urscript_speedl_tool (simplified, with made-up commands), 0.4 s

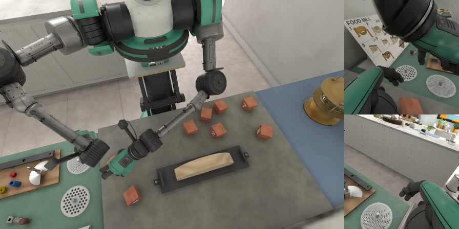R -361 620 204, -39 91 -12, -49 -10 86, 77, tips 15 1 124, 24 93 126, 6 93 125, -10 40 66, -21 39 60. L -241 659 173, -51 82 24, 55 10 83, 77, tips 15 -1 124, 23 -93 125, 6 -93 125, -10 -40 66, -21 -39 59. Base. Camera 759, -1 86 51, 100 1 0

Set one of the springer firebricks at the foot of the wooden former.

right: speedl(in_tool([0.000, 0.000, 0.000, 0.00, 0.00, 0.00]), a=5)
right: rq_move(51)
right: set_thumb([0.000, 0.000, 0.000])
right: set_index([0.000, 0.000, 0.000])
right: set_middle([0.000, 0.000, 0.000])
right: set_ring([0.000, 0.000, 0.000])
right: set_little([0.000, 0.000, 0.000])
left: speedl(in_tool([-0.022, 0.005, 0.076, -0.02, -0.01, 0.02]), a=5)
left: rq_move(115)
left: set_thumb([0.000, -0.037, 0.000])
left: set_index([0.000, 0.035, 0.000])
left: set_middle([0.000, 0.032, 0.000])
left: set_ring([0.000, 0.000, 0.000])
left: set_little([0.000, 0.000, 0.000])
set_base([0.000, 0.000, 0.000])
